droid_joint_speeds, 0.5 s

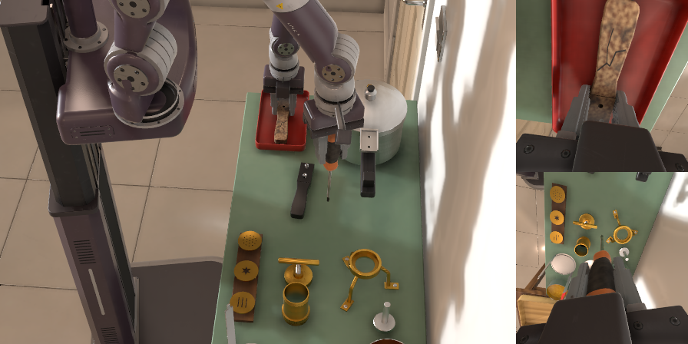R joints 18 9 31 105 0 36 -120, 383 -297 378, 0 0 -100, 98 20 0, 30. L joints -5 66 42 78 4 -6 -100, 348 167 28, -1 1 -100, -98 18 1, 32. Torso joints 970. Base. Camera 185 -1315 1534, 4 65 -76, 100 -9 -2

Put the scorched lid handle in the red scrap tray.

[0.00, 0.00, 0.00, 0.00, 0.00, 0.00, 0.00, 0.78, -0.01, 0.04, 0.00, -0.03, 0.01, -0.02, -0.01, 0.47, 0.000, 0.000, 0.000, 0.000]
